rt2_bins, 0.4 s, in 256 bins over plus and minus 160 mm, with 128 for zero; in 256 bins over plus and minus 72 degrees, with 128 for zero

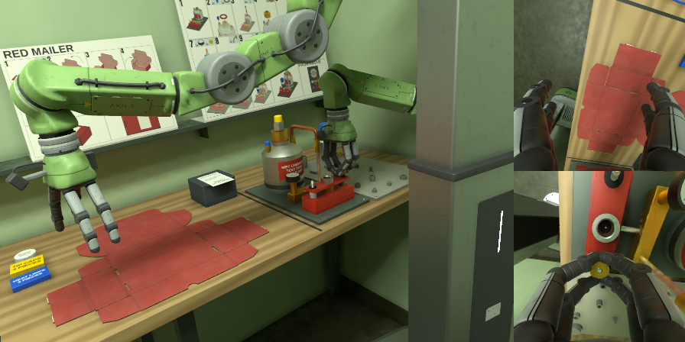R 237 93 88, 0 0 -100, 94 35 0, 0, tips 19 -6 146, 18 6 146, -18 7 146, -18 -5 146. L 73 764 179, 0 0 -100, 92 40 0, 126, tips 18 74 147, 18 -74 147, -18 -74 147, -18 74 147. Base. Camera -633 701 458, 88 -35 -31, -41 -91 -12

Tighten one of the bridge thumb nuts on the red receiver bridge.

0 128 128 128 128 128 130 248 128 116 131 128 141 132 128 141 132 128 114 132 128 128 128 128 128 128 0 128 128 128 128 128 128 128 128 128 128 128 128 128 128 128
